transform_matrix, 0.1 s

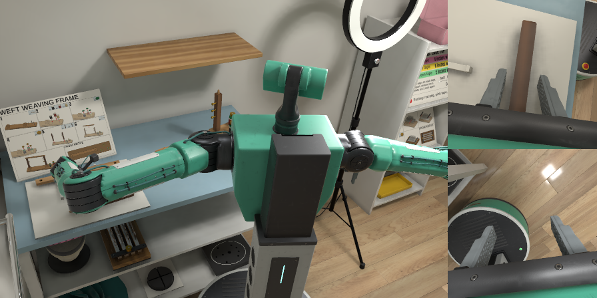R 336 -372 7, 0 0 -100, -16 -99 0, 76. L 205 617 56, 28 -55 -79, -90 -44 -1, 44. Base. Camera -1032 308 1151, 81 -9 -58, -7 -100 5
right matrix: 0.987 -0.164 0.004 0.336 -0.164 -0.987 -0.001 -0.372 0.004 0.001 -1.000 0.007; gripper: 0.076
left matrix: 0.341 -0.898 0.278 0.205 -0.709 -0.440 -0.551 0.617 0.618 -0.009 -0.786 0.056; gripper: 0.044
base: 0.000 0.000 0.000

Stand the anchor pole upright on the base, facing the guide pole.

right matrix: 0.987 -0.164 0.003 0.336 -0.164 -0.987 0.000 -0.372 0.003 0.000 -1.000 0.007
left matrix: 0.342 -0.897 0.279 0.204 -0.710 -0.441 -0.549 0.617 0.616 -0.010 -0.788 0.032
